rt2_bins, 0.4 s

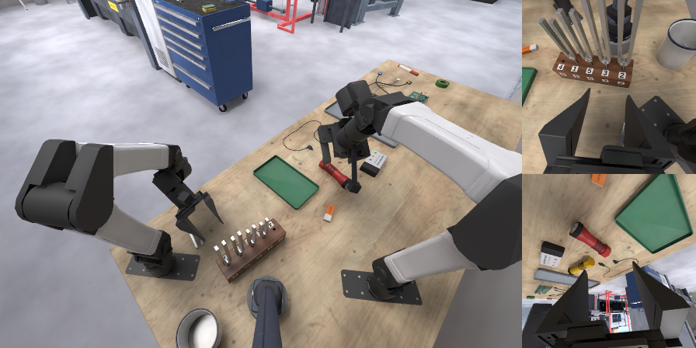R 357 -181 976, 47 7 -88, -21 98 -4, 75. L 137 161 919, -38 -66 -64, -72 65 -25, 60. Camera -85 7 1459, 61 6 -79, 9 -100 0

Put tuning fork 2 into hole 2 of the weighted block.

0 128 128 128 128 128 128 0 135 135 130 129 113 131 52
